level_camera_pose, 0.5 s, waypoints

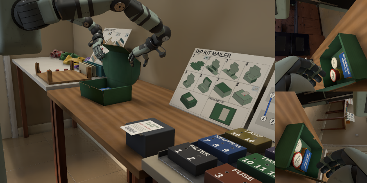R 5 210 1344, -7 85 53, -100 -5 -5, 42, tips 12 12 104, 18 67 105, 4 67 105, -11 67 102. L -200 213 1605, 48 85 -20, 29 6 95, 41, tips 13 -12 104, 18 -66 105, 3 -66 105, -11 -67 102. Base. Camera 1198, 0 25 97, 100 0 0
R501553586493585553400495495042t500500500i500500500m500500500r500500500 L450553651548585480529506595041t500500500i500500500m500500500r500500500 B500500500

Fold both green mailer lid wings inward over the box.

R501555588494585553400495496042r500500499 L452556651549585480529506595041
